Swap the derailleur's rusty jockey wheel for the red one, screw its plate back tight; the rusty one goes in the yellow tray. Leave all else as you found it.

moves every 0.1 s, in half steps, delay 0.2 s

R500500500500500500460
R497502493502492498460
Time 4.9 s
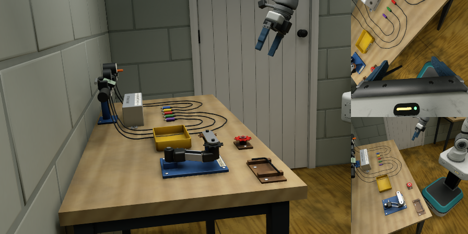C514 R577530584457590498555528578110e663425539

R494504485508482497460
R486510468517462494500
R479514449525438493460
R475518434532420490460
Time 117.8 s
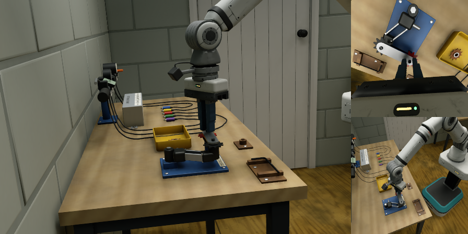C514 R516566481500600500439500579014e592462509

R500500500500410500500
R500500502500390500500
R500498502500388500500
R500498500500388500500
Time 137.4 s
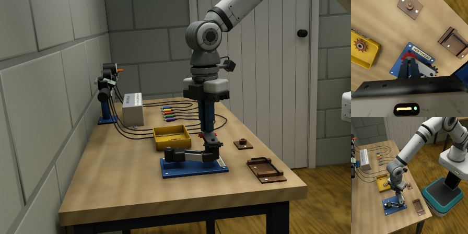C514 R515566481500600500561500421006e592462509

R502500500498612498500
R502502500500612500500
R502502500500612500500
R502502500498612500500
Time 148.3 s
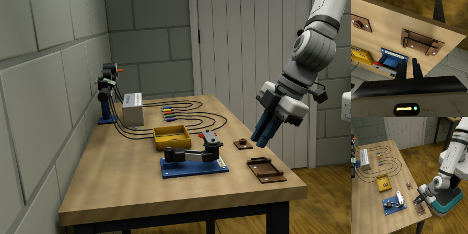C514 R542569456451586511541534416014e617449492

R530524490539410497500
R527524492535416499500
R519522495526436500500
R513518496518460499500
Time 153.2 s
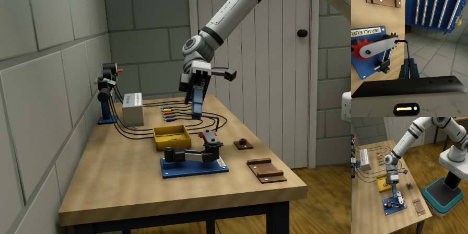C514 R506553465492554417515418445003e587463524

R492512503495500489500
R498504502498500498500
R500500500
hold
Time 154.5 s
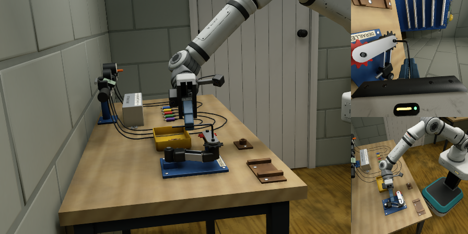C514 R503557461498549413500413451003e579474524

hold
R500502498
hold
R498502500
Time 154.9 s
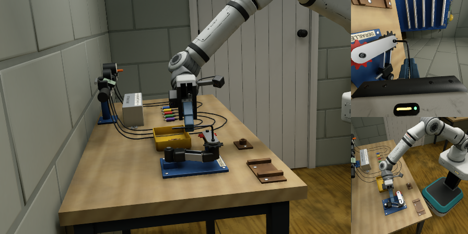C514 R503558461499549413499413451003e579475523

R500502502
hold
R502502500
hold
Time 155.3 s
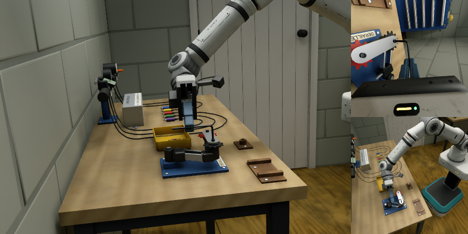C514 R503558461499549413499413451003e578475523

R500500498
hold
R498502500
R498502502
hold
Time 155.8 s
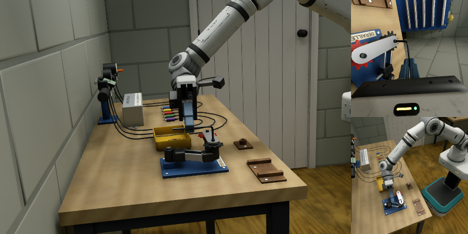C514 R503559461499549413500413451003e579475523

R500500500
hold
hold
R500500502500504500500
R499500504500512500500
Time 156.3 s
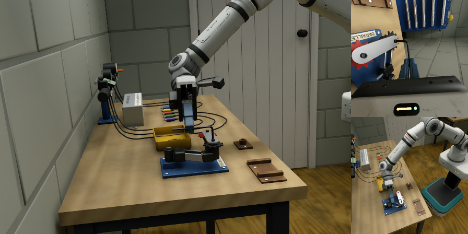C514 R503559461499549413499413451003e578475523

R499500508500518502500
R501500508500518502500
R501500508500518500500
R501500508500518500500
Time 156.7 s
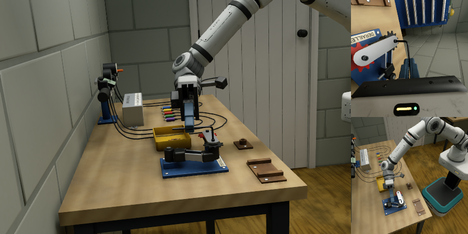C514 R503559462492549413496413451003e580472524

R501500508500518500500
R501500508500518500500
R501500508500518498500
R501500508502518498500
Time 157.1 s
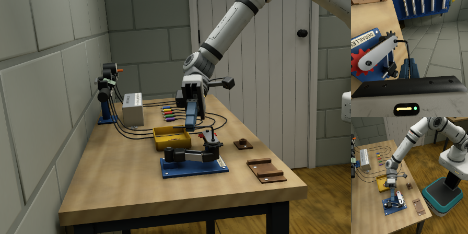C514 R503559464480548415490413453003e583468524

R501500508502518498500
R503500508500518500500
R503500508500518500500
R503500508500518498500
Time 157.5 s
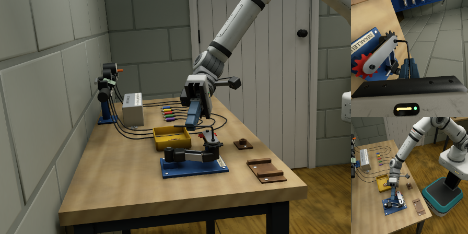C514 R504559465469549418483413454003e586464524

R503500508500518498500
R503500508500518498500
R505500509500518498500
R505500509500520498500
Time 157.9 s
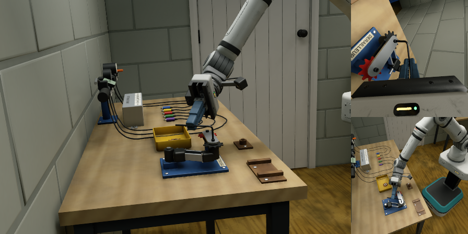C514 R504559467459549423478413456003e589460523

R505500509498520500500
R505500507498518498500
R505500507500518498500
R505500507500518498500
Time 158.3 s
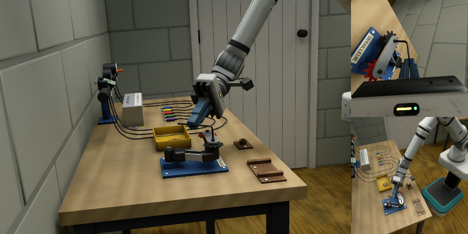C514 R505559468448549430472413460003e592457521

R507500507498518498500
R507500507498518498500
R507500507498520498500
R507500507498520498500
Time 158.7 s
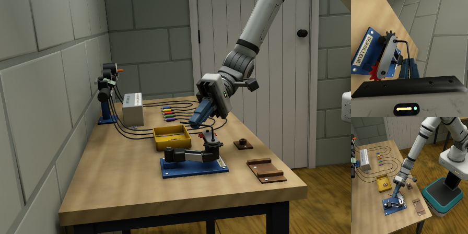C514 R506559470440549437468413464003e595455520

R507500505500514498500
hold
R504500503498502498500
hold
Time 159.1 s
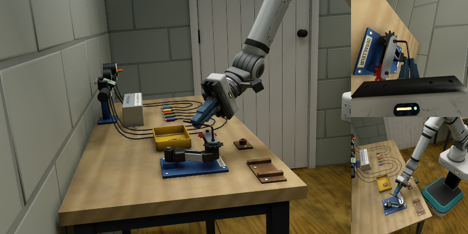C514 R507559471432549445464413468003e597453517

hold
R500500500498498498500
R498500498498492498500
R497500495498484498500
R495498493498480498500
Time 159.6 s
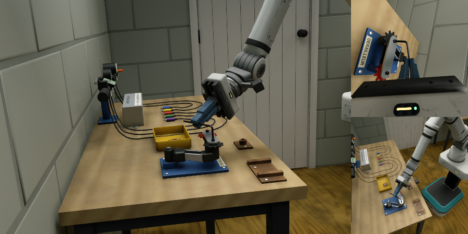C514 R507559471432549445463413468003e597453517

R495496491500480500500
R495492491500482502500
R497492493500486500500
R499492496500490500500
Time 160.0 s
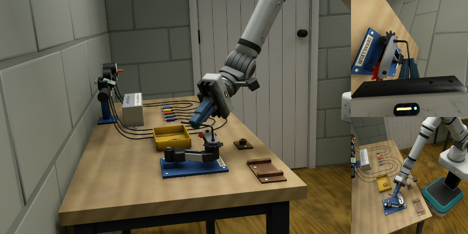C514 R506559470440549437466413464003e595455520

R498492498500494500500
R500496500
hold
hold
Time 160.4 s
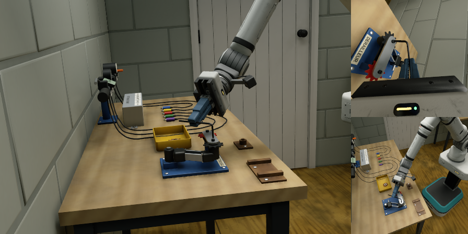C514 R505557469446549432470413461003e594456521

hold
R500496502
R501490506500498500500
R503482521500496502500
R505478539500492502500
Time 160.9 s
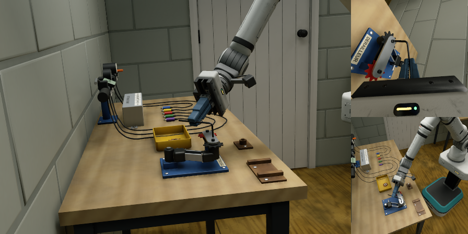C514 R505557469446549432470413461003e594455521

R508484558500488502500
R508492570502484502500
R507502564502486500500
R505510549500490500500
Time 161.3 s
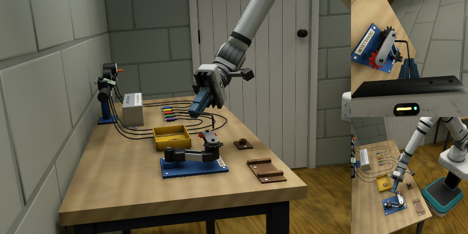C514 R506553476449548429473412460003e595453527

R502514527500494500500
R500510512
hold
R502502500
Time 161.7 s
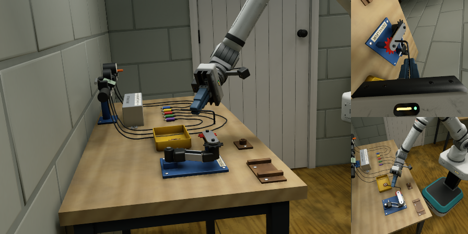C514 R508555487454548425477413458003e593454533

hold
hold
R484502498
R472506498498500500500
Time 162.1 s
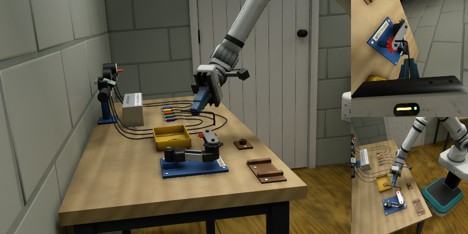C514 R508556487455549425477413457003e593455534

R476510499
R488506498
R497502495500500502500
R499504496
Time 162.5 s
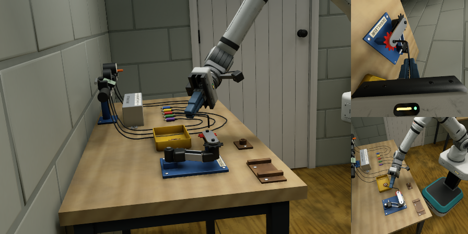C514 R504557487455548425476412458003e590457534

R498504498
R498502498
R498502498
R498502498
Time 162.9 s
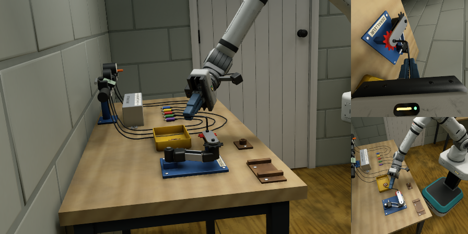C514 R503558486455548425477412458003e589458533

R498502500
R498502502
R500502502
R502502502
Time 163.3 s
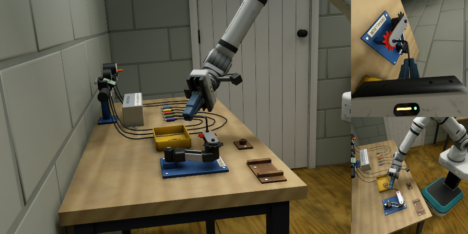C514 R503558486455548425477412458003e589459533

R502502500
R500502498
hold
hold
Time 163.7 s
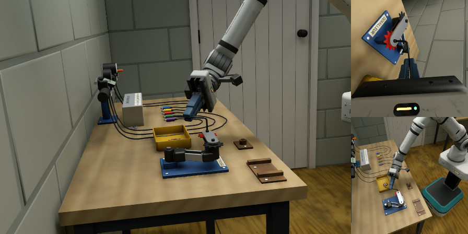C514 R503559486454548425477412458003e589459533

R498500500
hold
R500500500
hold
hold
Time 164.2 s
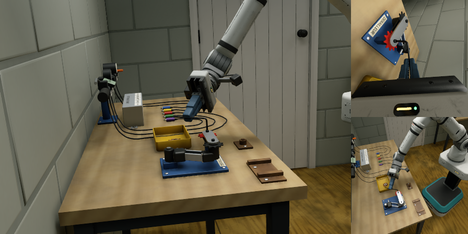C514 R503559486455548425477412458003e589459533

R502500502500506500500
R503500507500514500500
R505500509500522500500
R505500509500524500500
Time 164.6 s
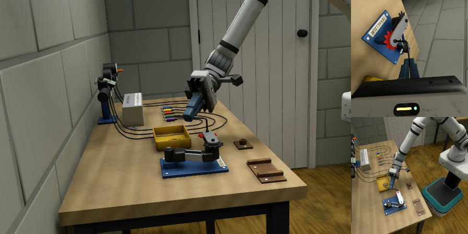C514 R503559487452548426476412459003e589459533

R505500509500524500500
R505500509500522498500
R505500509500524498500
R507500509500524500500
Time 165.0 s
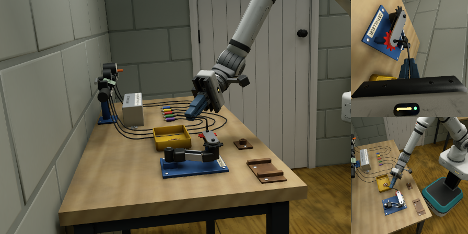C514 R504559488440547435470412463003e592455531

R507500509500524500500
R507500507498524498500
R507500507498524498500
R509500507498524498500
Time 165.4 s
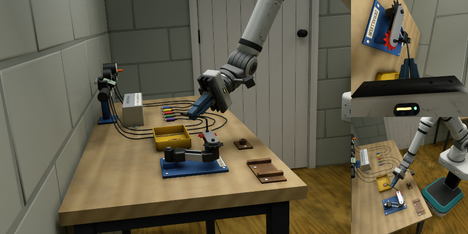C514 R506559490430548447464412469003e596452528

R509500507498524498500
R509500507498524498500
R511500508498524498500
R511500508498524500500
